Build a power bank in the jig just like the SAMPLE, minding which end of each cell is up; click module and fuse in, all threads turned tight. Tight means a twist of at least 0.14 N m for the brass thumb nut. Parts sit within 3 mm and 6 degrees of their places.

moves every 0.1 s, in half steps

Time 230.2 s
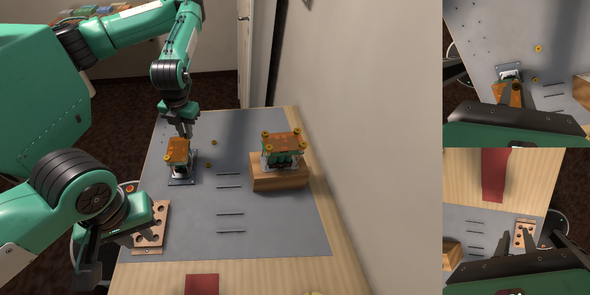C548 R451607287500600501406500467027e394546213 L463619371501600500594499465019e468554464

hold
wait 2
L498498501500546500500e500496497
L498498501500592500500
L498498501500608500500
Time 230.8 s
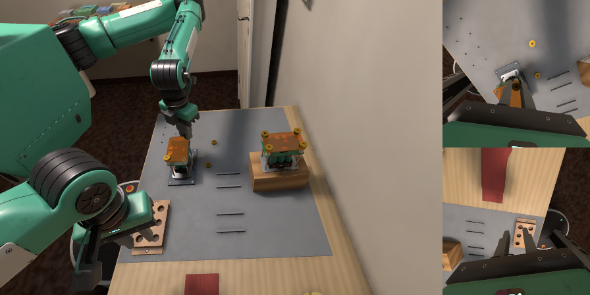C548 R451607287500600501406500467027e394546213 L463619371501600500576499435019e468554464

L498498501500608500500e500502497
L498498501502608499500
L498498501503608500500
L498498501501610502500e502504496
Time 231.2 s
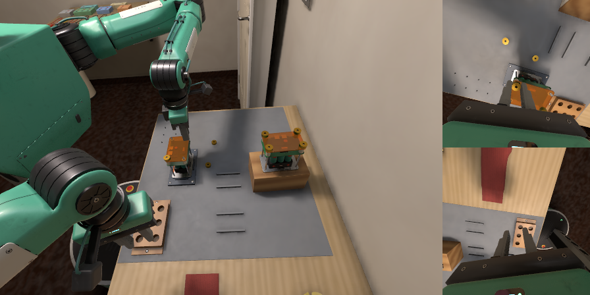C548 R451607287500600501406500467027e394546213 L463619371501600500504500400019e468555464

L498498501501610502500
L498498501502608499500
L497498500500608500500e500498497
L497498500500610500500
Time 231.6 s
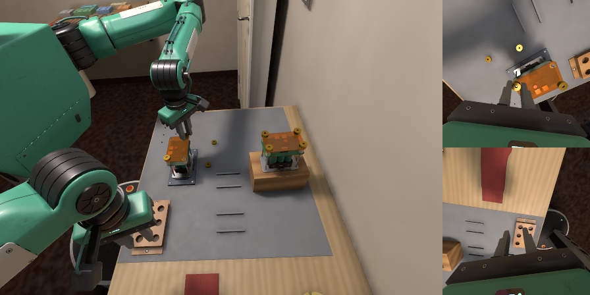C548 R451607287500600501406500467027e394546213 L463619371501600500429500430019e468555464

L498498501502610499500
L498498501502608499500
L498498501500608500500e500500497
L498498501500610500500
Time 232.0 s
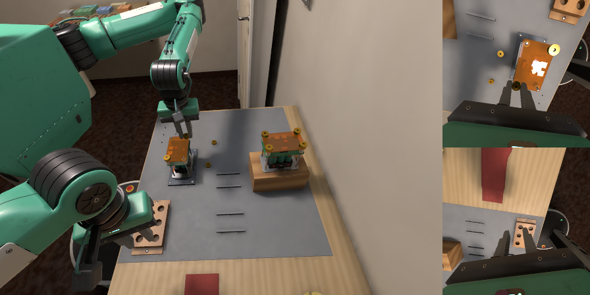C548 R451607287500600501406500467027e394546213 L463619371501600500400501505019e468556464

L498498501502610499500
L498498501502610499500e502500499
L497498500500608500500
L497498500500608500500
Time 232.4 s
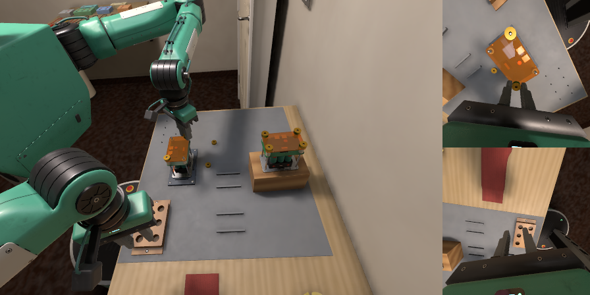C548 R451607287500600501406500467027e394546213 L463619371501600500437501578019e468556464

L498498501501610502500e502504499
L498498501503610500500
L497498500502608499500e502498499
L497498500500608500500
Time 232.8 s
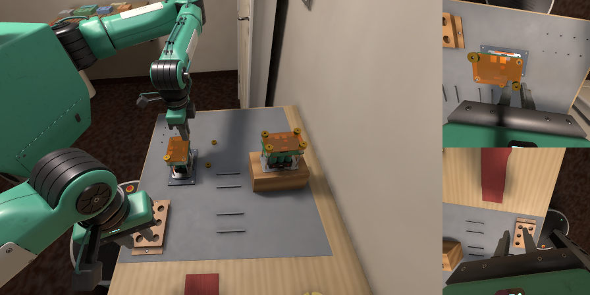C548 R451607287500600501406500467027e394546213 L463619371501600500515500599019e468556464

L498498501500610500500
L498500501500610500500e500502500
L498498501500608500500
L498498501501608502500
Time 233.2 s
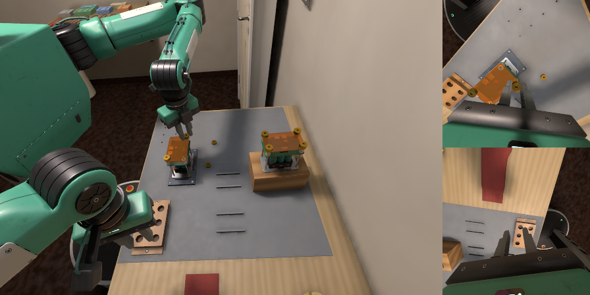C548 R451607287500600501406500467027e394546213 L463619371501600500583499556019e468557464

L498498501503602500500e502498496
L497498500500564500500
L497498500500522500500
hold
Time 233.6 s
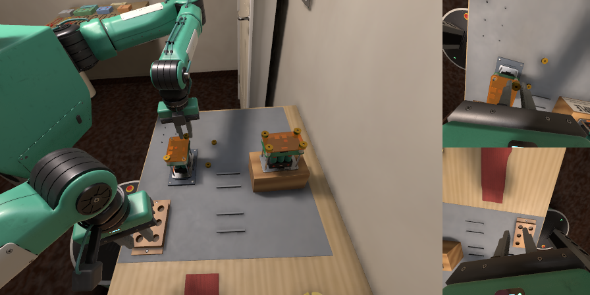C548 R451607287500600501406500467027e394547213 L463619371501600500600499510019e468556464

hold
L498498501499454498510
L498498501499408498508
L498500501500392500500e502498499
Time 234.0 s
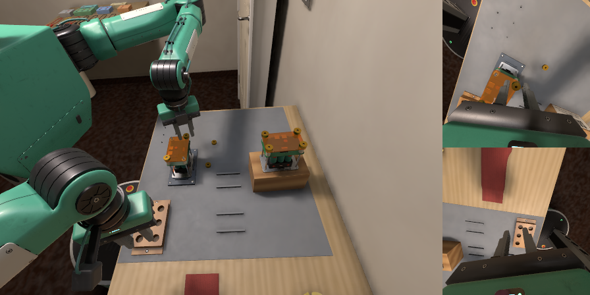C548 R451607287500600501406500467027e394546213 L463619372501600500590499543027e468557464

L498500501500390500500
L497498500499390498500
L497498500499392498500e500498497
L498498501500392500500
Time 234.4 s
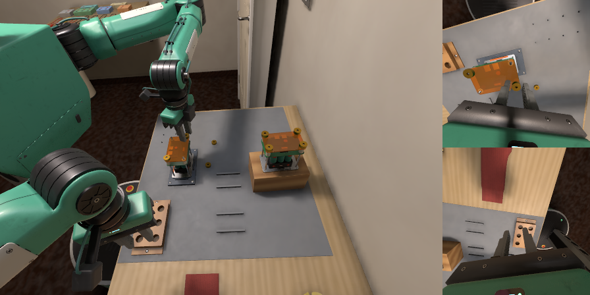C548 R451607287500600501406500467027e394546213 L463619371501600500539500592027e468556464

L498498501500390500500
L498498501499390498500e500496497
L498500501499392498500
L498498501500392500500
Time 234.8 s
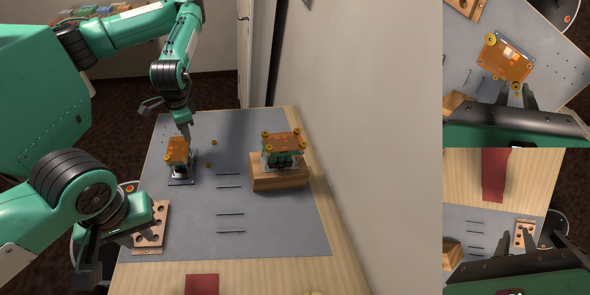C548 R451607287500600501406500467027e394546213 L463619372501600500449501586027e468556464

L498498501500390500500
L500498500499390498500e500494497
L497500500499392498500
L497498500498392501500
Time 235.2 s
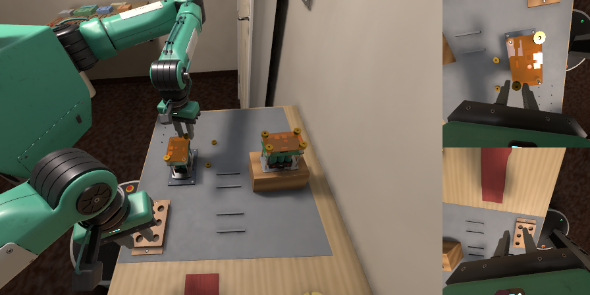C548 R451607287500600501406500467027e394546213 L463619371502600500402501520027e468555464

L498498501498390501500
L498498501500390500500e502498499
L498498501500392500500
L498498501499392498500e500494500
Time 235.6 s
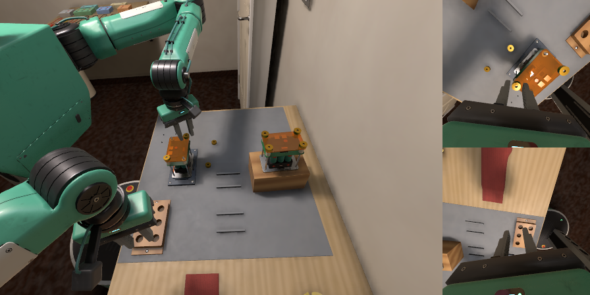C548 R451607287500600501406500467027e394546213 L463619371501600500419501441027e468555464

L498500501499390498500
L498498501500390500500
L498498501500392500500e500496497
L497498500499392498500
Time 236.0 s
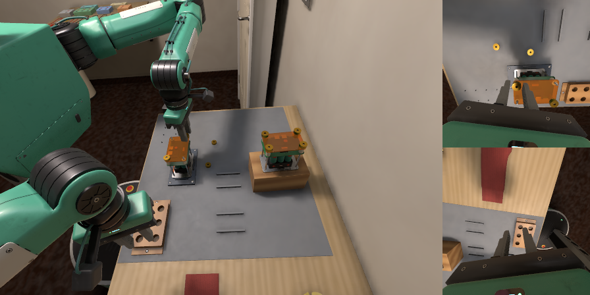C548 R451607287500600501406500467027e394546213 L463619372501600500490500401027e468555464

L497498500499392498500
L498498501500390500500e502500499
L498500501498390501500
L498500501499392498500e500496500
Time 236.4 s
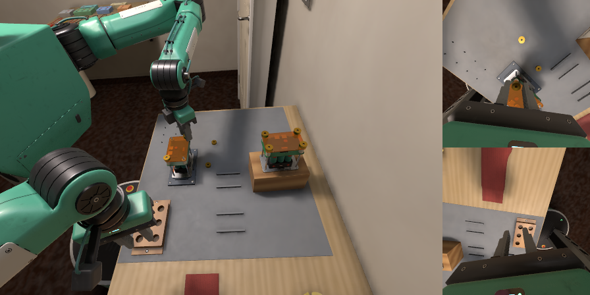C548 R451607287500600501406500467027e394546213 L463619371501600500567500425027e468554464

L498500501499400498500
L497498500500438500500
L497498500500478500500
L498498501
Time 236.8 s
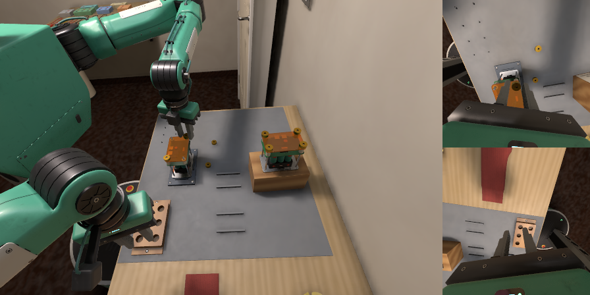C548 R451607287500600501406500467027e394546213 L463619371501600500594499465027e468554464

L498498501500500500473
hold
hold
hold
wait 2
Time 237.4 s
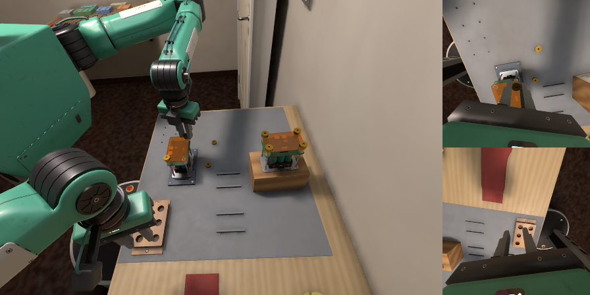C548 R451607287500600501406500467027e394546213 L463619372501600500594499465018e468554464

L498498501500546500500
L498498501500592500500e500500500
L498498501500608500500
L497498500500610500500
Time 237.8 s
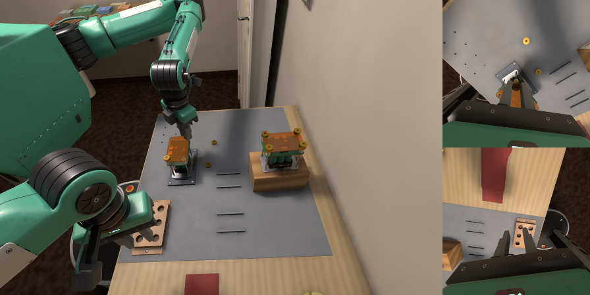C548 R451607287500600501406500467027e394546213 L463619371501600500562499421018e468554464

L497498500500610500500e500500497
L498498501501608502500
L498498501501608502500
L498498501500610500500
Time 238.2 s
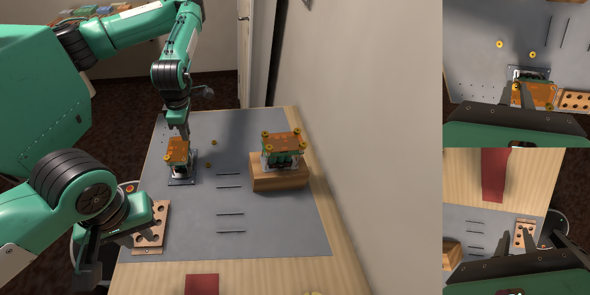C548 R451607287500600501406500467027e394546213 L463619371501600500484500401018e468555464

L497498503502610499500e502500499
L497498503502608499500
L498498501500608500500
L498498501501610502500e502502499
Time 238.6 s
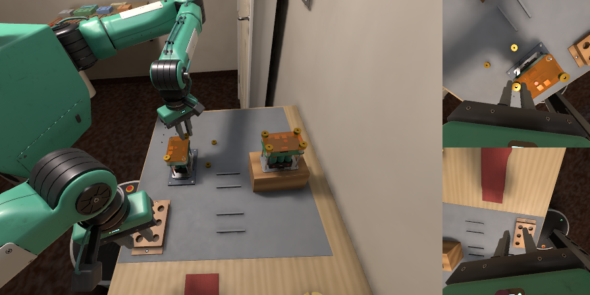C548 R451607287500600501406500467027e394546213 L463619372501600500416501446018e468556464

L498498501502610499500
L498498501502608499500
L498498501500608500500e500502497
L498498501500610500500
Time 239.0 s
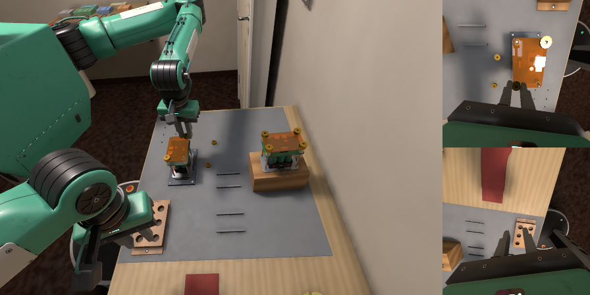C548 R451607287500600501406500467027e394546213 L463619372501600500403501526018e468556464

L498498501500610500500
L498498501500610500500e500500497
L498498501502608499500
L498498501502608499500
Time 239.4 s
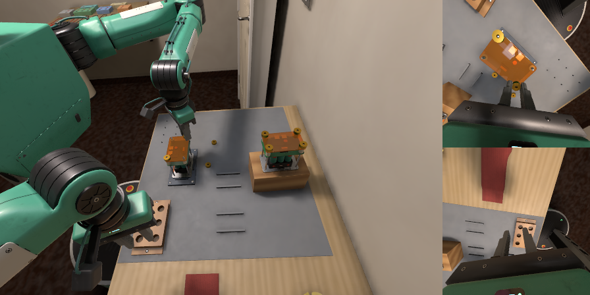C548 R451607287500600501406500467027e394546213 L463619372501600500445501584018e468556464

L498498501501610502500e500498497
L498498501501610502500
L498498501502608499500
L498498501500608500500
